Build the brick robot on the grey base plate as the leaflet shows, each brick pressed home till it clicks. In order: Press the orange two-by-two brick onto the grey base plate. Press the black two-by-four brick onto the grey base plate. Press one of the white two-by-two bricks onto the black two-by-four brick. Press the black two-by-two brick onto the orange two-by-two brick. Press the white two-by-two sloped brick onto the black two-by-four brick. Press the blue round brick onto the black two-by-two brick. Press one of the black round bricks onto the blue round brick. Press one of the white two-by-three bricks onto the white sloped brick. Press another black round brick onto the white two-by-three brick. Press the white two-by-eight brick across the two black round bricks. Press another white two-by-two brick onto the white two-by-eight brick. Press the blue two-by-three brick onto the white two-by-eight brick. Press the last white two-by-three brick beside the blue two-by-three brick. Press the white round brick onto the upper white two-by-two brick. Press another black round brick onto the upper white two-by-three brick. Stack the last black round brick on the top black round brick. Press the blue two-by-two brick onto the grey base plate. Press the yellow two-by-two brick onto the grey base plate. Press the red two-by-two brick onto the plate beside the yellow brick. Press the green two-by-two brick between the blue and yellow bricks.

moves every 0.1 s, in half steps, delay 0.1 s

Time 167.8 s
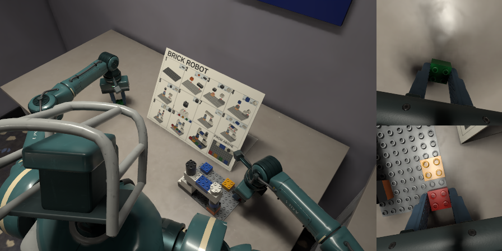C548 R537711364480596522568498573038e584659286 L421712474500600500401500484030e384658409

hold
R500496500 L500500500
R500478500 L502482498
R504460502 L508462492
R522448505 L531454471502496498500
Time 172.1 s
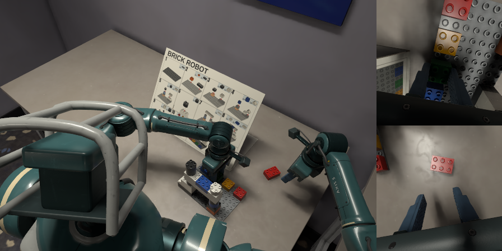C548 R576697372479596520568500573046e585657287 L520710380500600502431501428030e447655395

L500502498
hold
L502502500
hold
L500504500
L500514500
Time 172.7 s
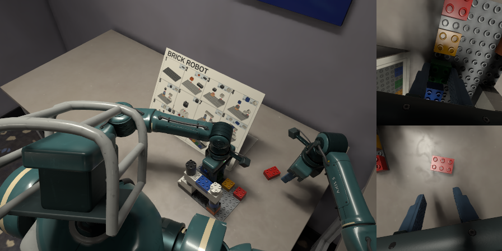C548 R576697372479596520568500573046e585657287 L520711380500600502431501428030e447655395

L500520500
L500520500
hold
hold
L500508500
L500502500500500500511
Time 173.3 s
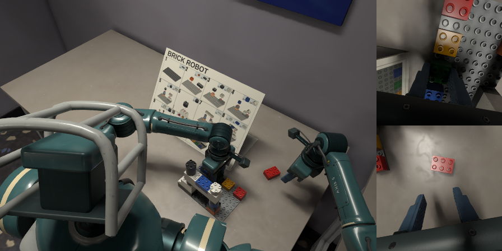C548 R575697372479596520568500573046e585657287 L520711380500600502431502428030e447656395

L500500500
hold
hold
L500496500
L500478500
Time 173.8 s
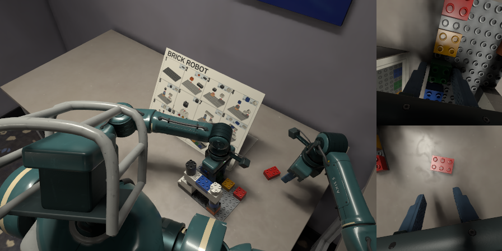C548 R576697372479596520568500573046e585657287 L520711380500600502431502428041e447656395

L498456502e498474500
L494432506e492460502
L483420513500500500518e486454505
L463430528
L440448543
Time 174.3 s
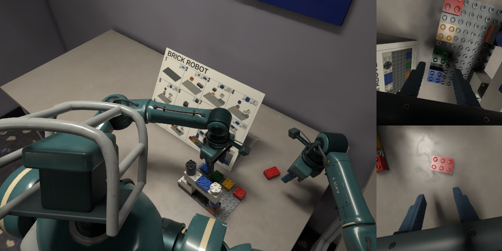C548 R576697372479596520568500573046e585657287 L518696382501600502431502428050e445648395

L422470546
L412482540
L407488524e414492534
L405490510e411492528
L410494498e421496520
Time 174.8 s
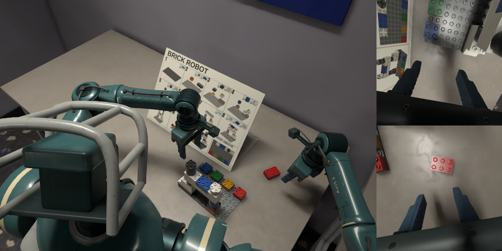C548 R576697372479596520568500573046e585657287 L492689392501600502431502428059e419644407

L420500490
L444512489
L468522493
L486516495
hold
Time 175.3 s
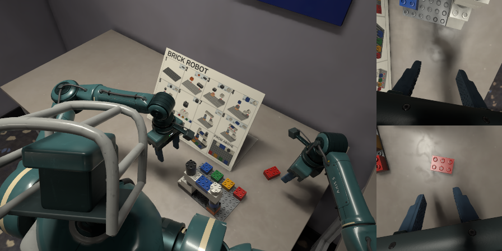C548 R576697372479596520568500573046e585657287 L479691390501600502431502428059e407645409

hold
hold
hold
hold
hold
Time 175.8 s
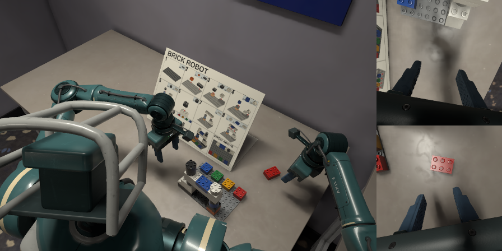C548 R576697372479596520568500573046e585657287 L479691390500600502431502428059e407646410

hold
hold
